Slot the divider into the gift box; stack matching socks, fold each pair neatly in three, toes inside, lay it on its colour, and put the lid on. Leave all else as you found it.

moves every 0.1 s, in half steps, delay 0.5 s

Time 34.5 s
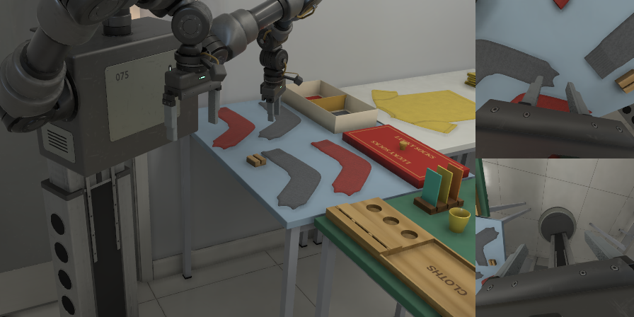C526 R483614518500600500436500423110e449533465 L538685719506600508457510410045e552570673

hold
L500514500
L500530500
L500544500
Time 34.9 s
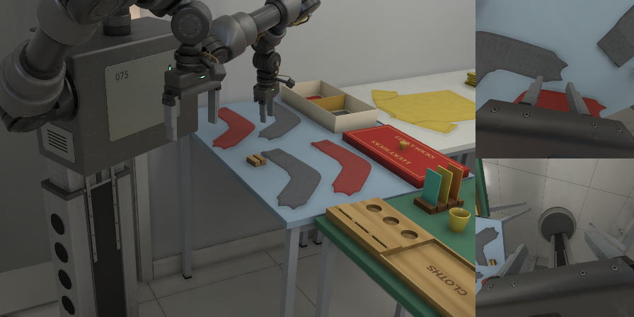C526 R483614518500600500436500423110e449533465 L534688724505599509452510413045e550576677

L500548500
L500550500
L499548499
L500544500
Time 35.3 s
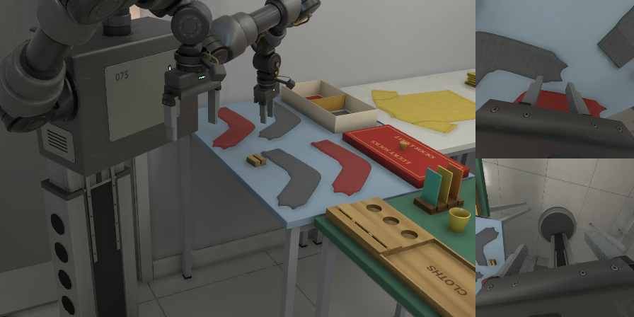C526 R483614518500600500436500423110e449533465 L534690724506599509452511413045e550577678

L500538500500500500491
L501524504
L504510507500500500482
L507502513
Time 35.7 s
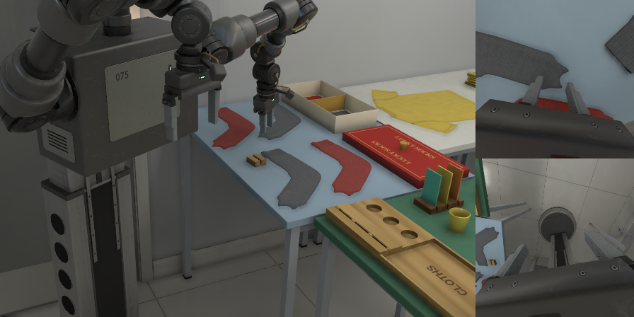C526 R483614518500600500436500423110e449533465 L534699724505599509452510413045e548582681

L504502510500500500490
L505500512
L505500512500500500491
L505500512
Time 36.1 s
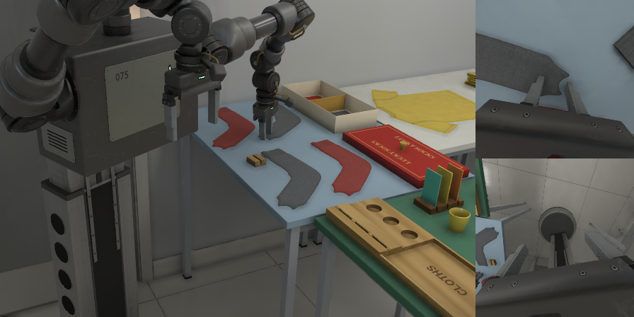C526 R483614518500600500436500423110e449533465 L534705725505599509452510413033e547587683

L505500509500500500495
L505500509
L505500509
L504500507
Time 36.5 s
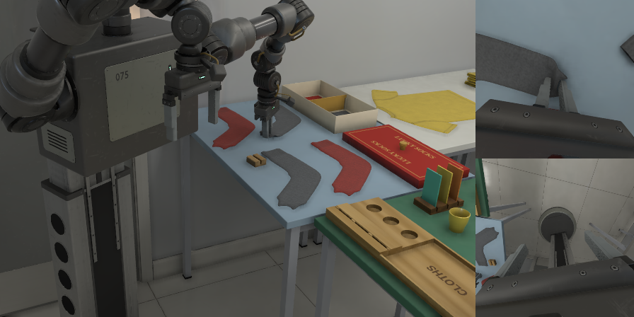C526 R483614518500600500436500423110e449533465 L535705727505599509452510413011e547588683

hold
hold
hold
L512480516
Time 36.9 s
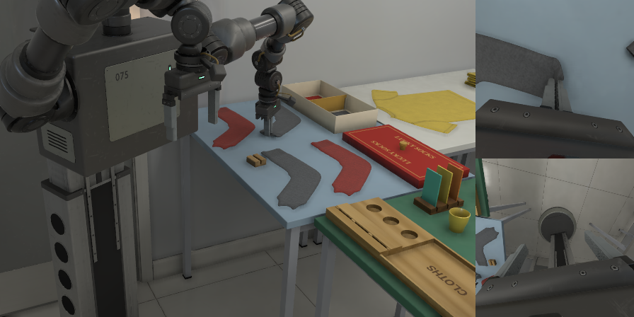C526 R483614518500600500436500423110e449533465 L536706728505599509452510413004e546589684

L525456534497502503500
L536426551496504504500
L536410554493506504500
L528394545493508504500
L519386529493514504500
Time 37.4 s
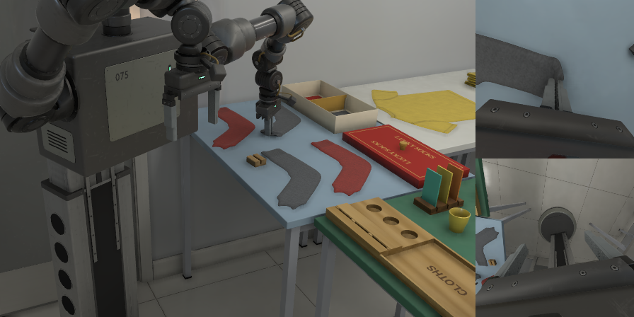C526 R483614518500600500436500423110e449533465 L537705729505599509452510413004e546589684

L501382504494524503500e502458490
L485382484494536503500e506446480
L468388465494550503500e514442468
L460392453497560503500e516436461
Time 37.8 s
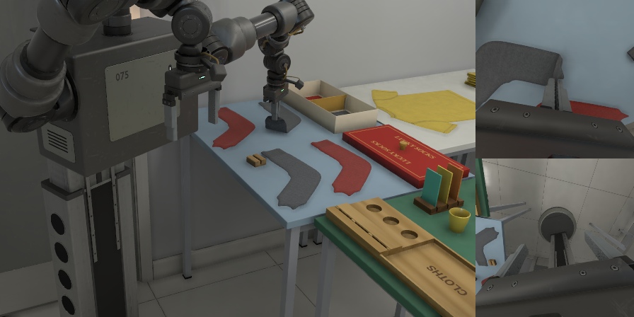C526 R483614518500600500436500423110e449533465 L543691739503600505450506414004e547587683

L454396444497566503500e512422454
L452398439499568501500e504408448
L449406430499572501500e502412443
L447412421499572501500e501414436
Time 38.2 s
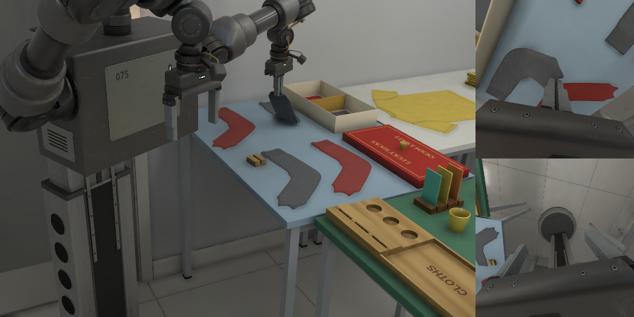C526 R483614518500600500436500423110e449533465 L543668739502600502435502424004e547579681

L456420413500566503500e502416428
L469426407499558501500e503422418
L486436399499544501500e515440407
L502446395499530501500e523456400
